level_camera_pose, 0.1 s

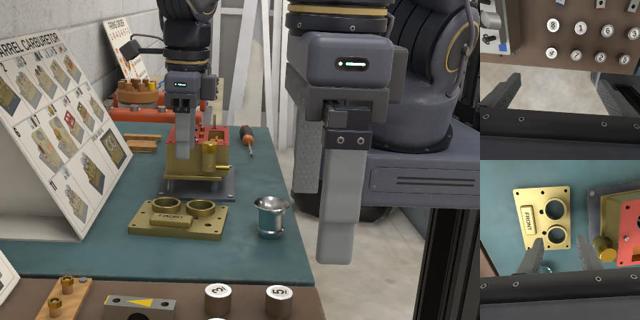R -75 230 805, 0 100 1, 5 -1 100, 46. L 62 140 350, 0 100 0, -3 0 100, 110. Base. Camera 1128, 1 30 96, 100 -5 0
R481558451500600501505499600046 L515535338500600500497500600110 B500500500

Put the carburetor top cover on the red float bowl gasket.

R479562443500600500506500600046
